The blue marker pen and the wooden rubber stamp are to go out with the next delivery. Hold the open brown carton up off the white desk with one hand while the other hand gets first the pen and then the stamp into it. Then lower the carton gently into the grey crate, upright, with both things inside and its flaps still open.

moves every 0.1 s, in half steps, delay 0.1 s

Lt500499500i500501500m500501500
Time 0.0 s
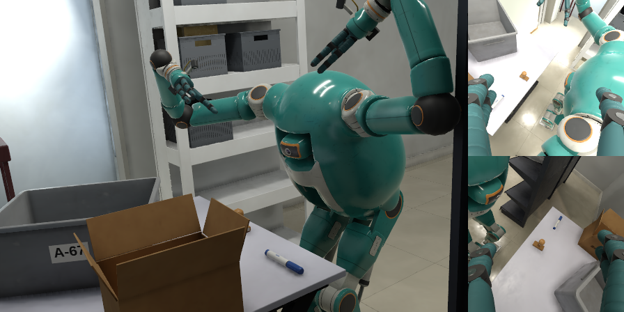C514 R469549606557558441460457419126t500425646i512574647m488574647e442572689 L556519547437564544546485587126t500575645i512426647m488426647e599549489

L493508492503496500500t500491500i500509500m500509500
L484518482507492501500t500488500i500512500m500512500
L470534466512486502500t500489500i500511500m500511500
L456550452518478504500t500492500i500511500m500511500e479582494
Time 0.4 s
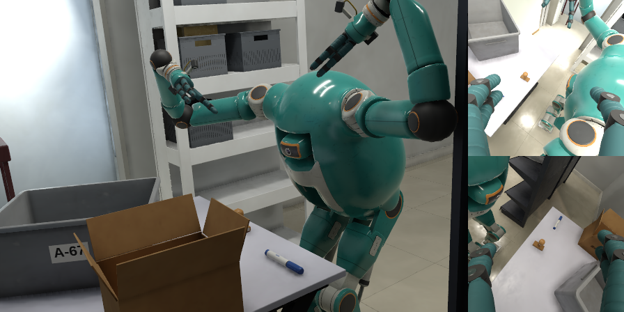C514 R469549606557558441460457419126t500425646i512574647m488574647e442572689 L552523543434561544541480589109t500564646i512438647m488438647e595556487

L442560441522472502500t500493500i500511500m500511500e513594503
L434566432524466499500t500494500i500511500m500511500e538590513
L429568431523462493500t500494500i500511500m500511500e542574515
L423566434523458487500t500494500i500511500m500511500e530548514
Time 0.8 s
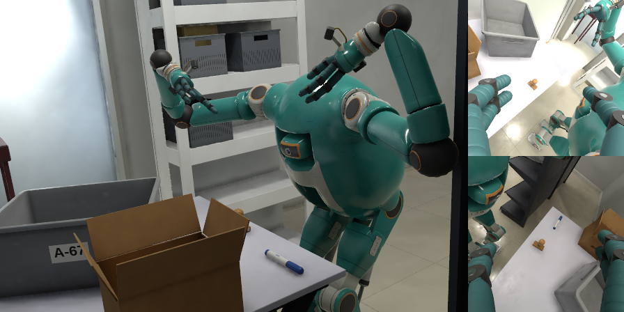C514 R469549606557558441460457419126t500425646i512574647m488574647e442572689 L537536529425555537518464591088t500556646i512450647m488450647e600575489

L420558439522454482500t500493500i500511500m500511500e519518508
L506496502499500502500t500492500i500511500m500511500
Lt500491500i500512500m500512500
Lt500491500i500512500m500512500
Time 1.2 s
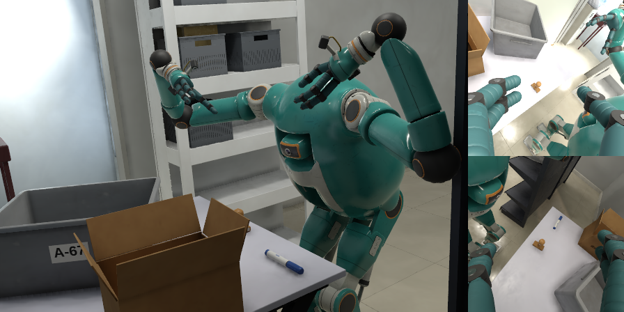C514 R469549606557558441460457419126t500425646i512574647m488574647e442572689 L536537528425555536517463591067t500547646i512463647m488463647e600575489

Lt500491500i500511500m500511500
Lt500491500i500506500m500506500
Lt500489500i500504500m500504500
Lt500488500
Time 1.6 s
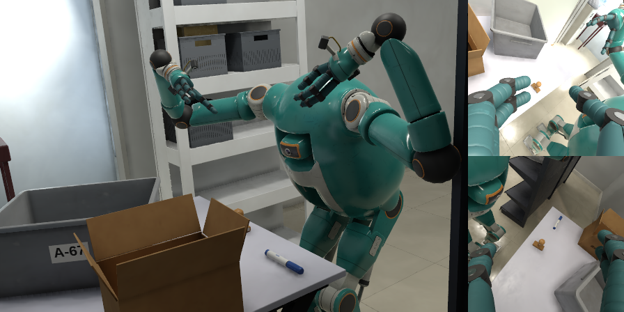C514 R469549606557558441460457419126t500425646i512574647m488574647e442572689 L536537528424555536517463591046t500536646i512473647m488473647e600575489

Lt500492498i500507498m500507498
Lt500497500i500500499m500500499
L500500497501498498500t500498500i500499500m500499500
L491502493507492495500
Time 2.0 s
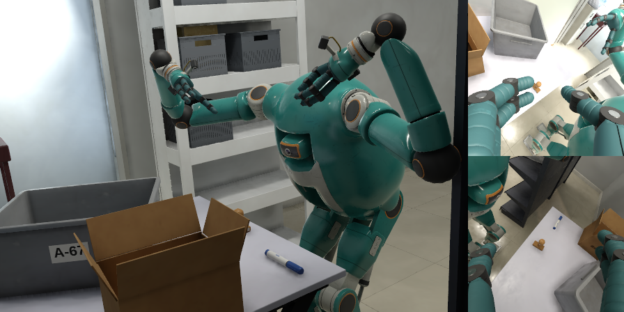C514 R469549606557558441460457419126t500425646i512574647m488574647e442572689 L536537528424555536517463591036t500528646i512475646m488475646e600575489

L480506484513484490500e491500498
L469510475520476485500e482500496
L455516467526468483500e480502497
L438526456533460478500e480502497
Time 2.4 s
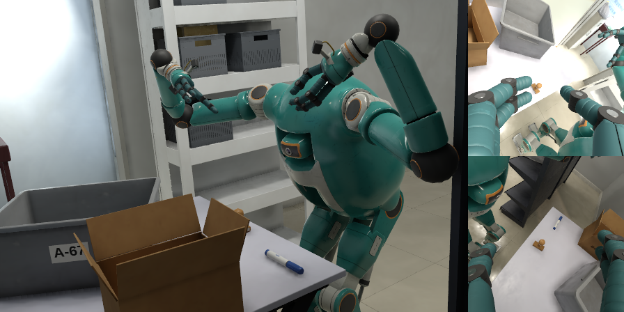C514 R469549606557558441460457419126t500425646i512574647m488574647e442572689 L529539522424558531497449586036t500527646i512474647m488474647e598575489

L432534451535452475500e477500497
L430542447537444473500e474500497
L428550443538440471500e472500496
L425560440535436472500e470498496
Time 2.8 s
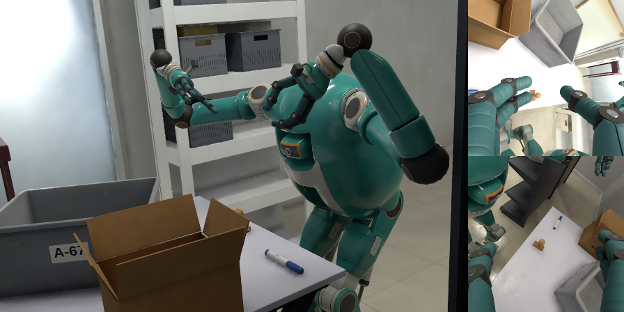C514 R469549606557558441460457419126t500425646i512574647m488574647e442572689 L513549510427566519454433558036t500527646i512474647m488474647e592575488

L428566440532432472500e468498498
L436566442528430474500e468498498
L444570442523430477500e473498499
L451568446519432482500e476498499
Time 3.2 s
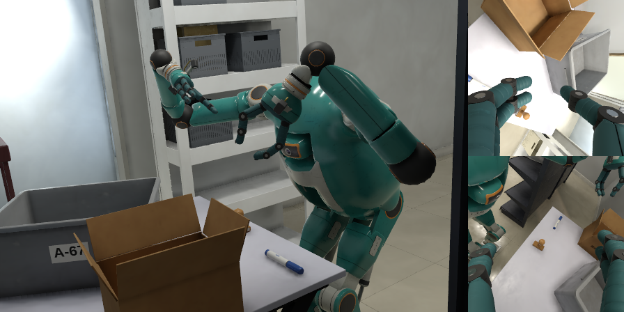C514 R469549606557558441460457419126t500425646i512574647m488574647e442572689 L499564496437578500423437510036t500527646i512474647m488474647e585575487

L460562451514438486500
L468556457509446489500
L476546463503452492500
L482538471502462494500e487496500
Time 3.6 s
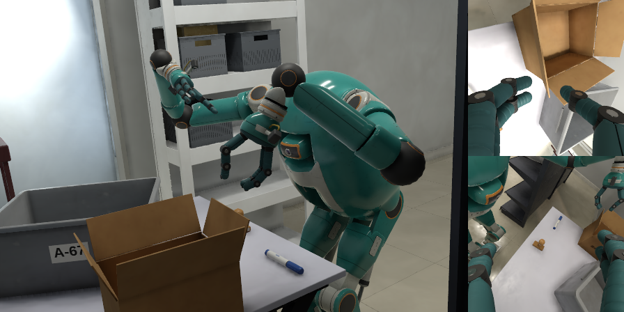C514 R469549606557558441460457419126t500425646i512574647m488574647e442572689 L492577486448584482422445471036t500527646i512474647m488474647e580575487

L489528478501472496500e493494499
L494518485500482497500e494500501
Le497500500
hold
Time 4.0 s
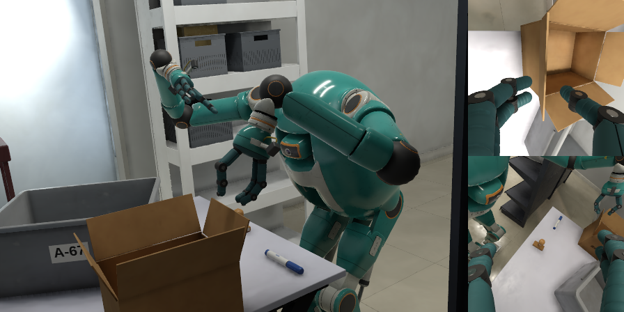C514 R469549606557558441460457419126t500425646i512574647m488574647e442572689 L490581482453585475425447460036t500527646i512474647m488474647e578574487

hold
L498502499
L490516497
L479534494501500498500
R500500500 L473562489
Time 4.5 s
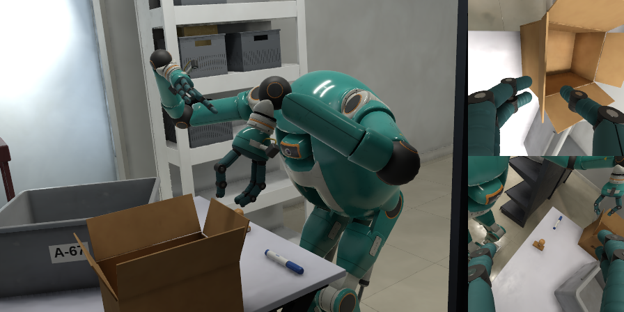C514 R469549606557558441460457419126t500425646i512574647m488574647e442572689 L489583482453585475425447460036t500527646i512474647m488474647e577576488

L471586485
L474590485
L476578489t500495500i500504500m500504500
L482560491t500496499i500502499m500502499
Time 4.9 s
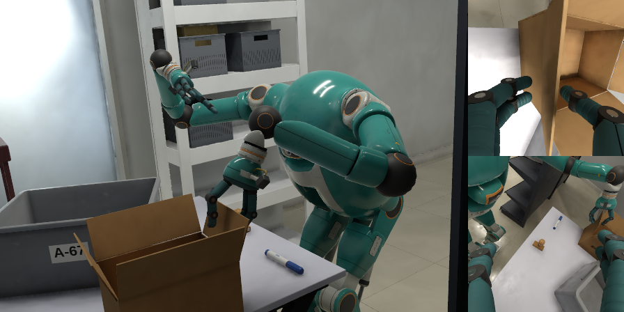C514 R469549606557558441460457419126t500425646i512574647m488574647e442572689 L482601478454585475425448459035t500527646i512474647m488474647e577584490

L488546493t500490497i500507498m500507498
L491534495t500498500i500501500m500501500
L492524497t500492498i500506499m500506499
L497512498t500503501i500500501m500500501
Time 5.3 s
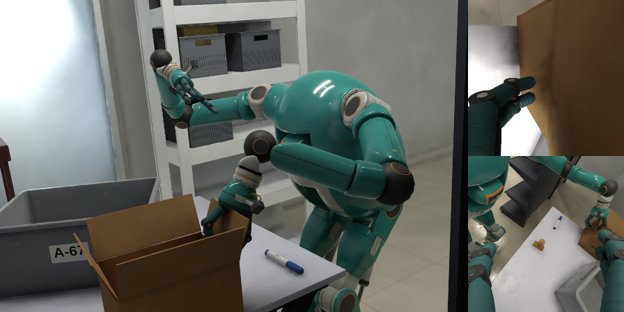C514 R469549606557558441460457419126t500425646i512574647m488574647e442572689 L480610477454585475425448460024t500520644i512479646m488479646e577588491

L498504499t500496499i500503500m500503500
Lt500504501i500498501m500498501
Lt500499501i500502501m500502501
Lt500498502i500504501m500504501
Lt500497501
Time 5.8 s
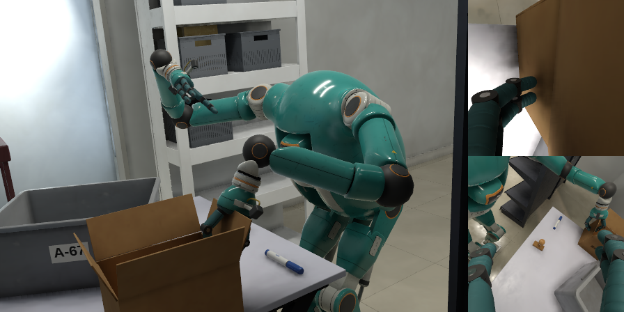C514 R469549606557558441460457419126t500425646i512574647m488574647e442572689 L479611477454585475425448460022t500519645i512481647m488481647e577588491

Lt500495500i500506500m500506500
Lt500494500i500506500m500506500
Li500506500m500506500
Lt500495500i500506500m500506500
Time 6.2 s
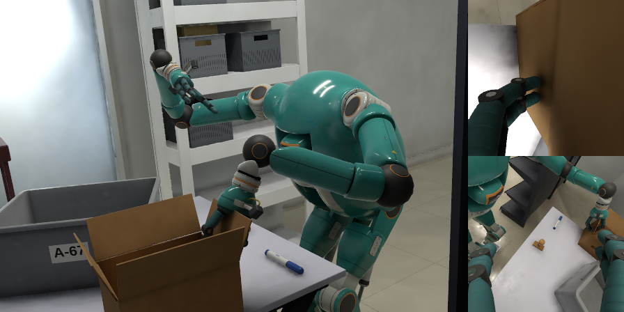C514 R469549606557558441460457419126t500425646i512574647m488574647e442572689 L479611477454585475425448460009t500513646i512487647m488487647e577588491

Lt500495500i500506500m500506500
Lt500498499i500502499m500502499
Lt500492496i500507497m500507497
Lt500485492i500512494m500512494
Lt500481490i500515493m500515493
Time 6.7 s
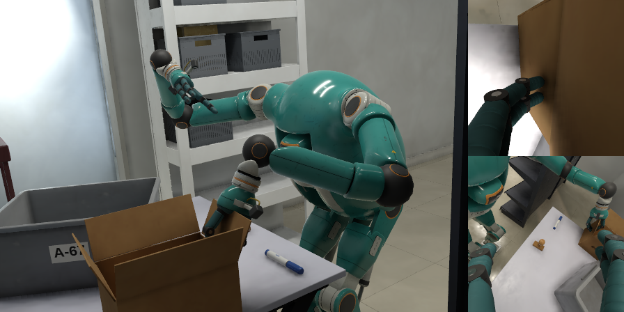C514 R469549606557558441460457419126t500425646i512574647m488574647e442572689 L479611477454585475425448460003t500510645i512490647m488490647e576588491

L500498500i500515493
L500492500500500500500m500515493
L500488500501498498500i500515493
L500480500
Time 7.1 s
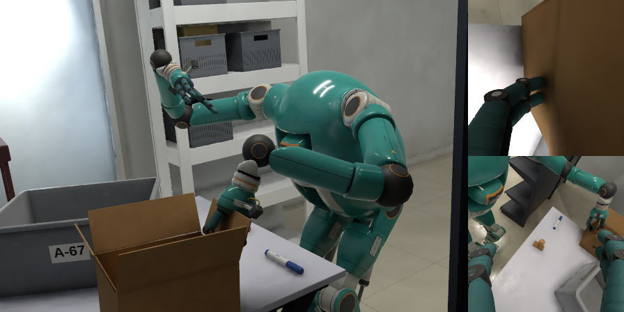C514 R469549606557558441460457419126t500425646i512574647m488574647e442572689 L479610477455586476425449459000t500509645i512491646m488491646e576587491

L500474500502500497500
L500464500501502496500
L500464500501500496500
L500476500
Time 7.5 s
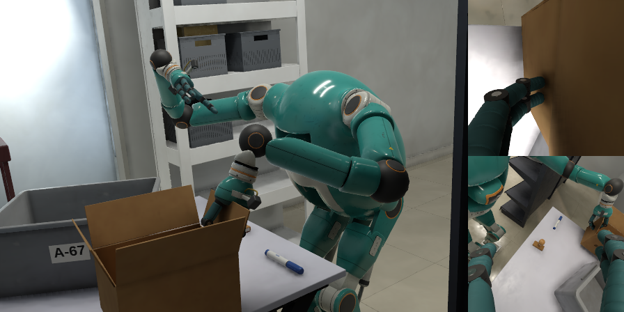C514 R469549606557558441460457419126t500425646i512574647m488574647e442572689 L479604477457587477423451458000t500509645i512491646m488491646e573583490

hold
hold
hold
R511504486504506498500t500508500i500492500m500492500 L500498500
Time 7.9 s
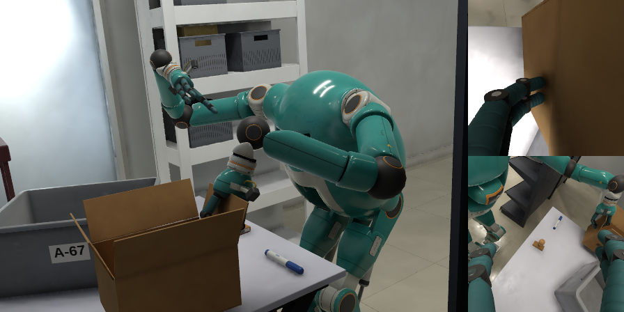C514 R469549606557558441460457419126t500425646i512574647m488574647e442572689 L479602477458588477423452458000t500509645i512491646m488491646e572582490

R524508470510514497500t500512500i500488500m500488500 L500496500500502500500
R540514450517524495500t500511500i500489500m500489500 L501492498
R553518433521532493500t500509499i500490499m500490499 L502488497499502502500
R563524420523538493500t500507500i500489500m500489500 L505484494499506502500
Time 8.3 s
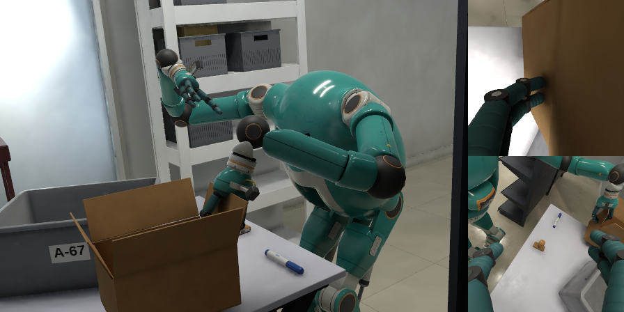C514 R475552597550562440448466422107t500437646i512562647m488562647e441567685 L480601477458588478422453458000t500509645i512491646m488491646e572582490

R568530411523544490500t500506500i500489500m500489500 L507482491500510500500
R570534408522546489500t500506500i500488500m500488500 L511480486500514500500
R569538407520546488500t500507500i500489500m500489500 L516476480499520502500
R567544405516546490500t500507500i500489500m500489500 L521474473500526503500
